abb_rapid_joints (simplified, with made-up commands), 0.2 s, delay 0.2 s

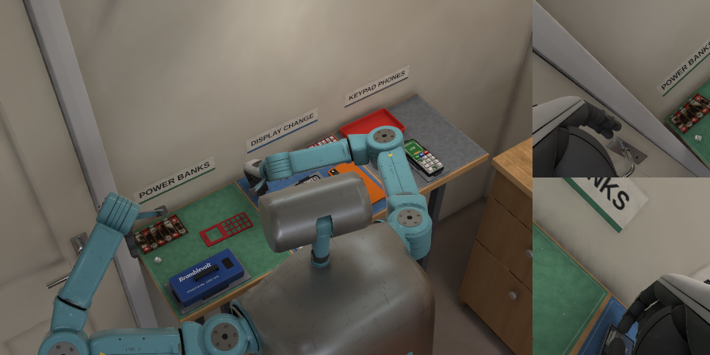R joints 91 35 -97 98 43 -66 77, 592 -143 25, 5 0 -100, 100 -1 5, 2, tips 18 34 106, 19 58 108, 6 44 64. L joints 120 70 -67 123 91 -100 52, 413 299 324, 0 0 -100, -100 0 0, 96, tips 15 12 123, 21 -106 124, 4 -106 125. Torso joints 286. Base. Camera -582 491 1551, 58 -33 -74, -53 -84 -4
T_ROB_R: MoveAbsJ [90.7,35.1,-96.9,98.2,42.6,-66.2,76.9], v10, fine, tool0;
T_ROB_R: g_MoveTo 1.6;
T_ROB_R: Set_thumb [17.8,34.1,106.2];
T_ROB_R: Set_index [18.6,57.6,107.8];
T_ROB_R: Set_middle [6.2,43.7,63.9];
T_ROB_L: MoveAbsJ [120.4,69.5,-66.9,122.9,90.7,-100.4,52.4], v10, fine, tool0;
T_ROB_L: g_MoveTo 96.0;
T_ROB_L: Set_thumb [15.2,12.0,123.1];
T_ROB_L: Set_index [21.2,-105.7,124.2];
T_ROB_L: Set_middle [4.1,-106.2,125.3];
Set_torso [285.8];
Set_base [0.0,0.0,0.0];

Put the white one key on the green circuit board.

T_ROB_R: MoveAbsJ [93.5,46.5,-97.4,109.1,42.9,-77.7,88.8], v300, fine, tool0;
T_ROB_R: g_MoveTo 0.0;
T_ROB_R: Set_thumb [18.8,39.0,103.7];
T_ROB_R: Set_index [19.4,52.9,105.5];
T_ROB_R: Set_middle [6.2,44.5,62.6];
T_ROB_L: MoveAbsJ [120.5,69.5,-66.9,122.8,90.7,-100.5,52.4], v10, fine, tool0;
Set_base [0.0,-0.1,0.0];
